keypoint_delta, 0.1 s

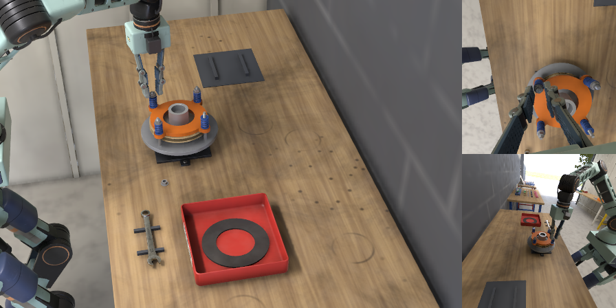R -206 1085 1610, 0 100 1, 92 0 40, 22. Base. Camera 1231, 0 63 78, 100 1 0

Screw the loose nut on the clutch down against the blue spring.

R499500501514500483488500516 B500500500
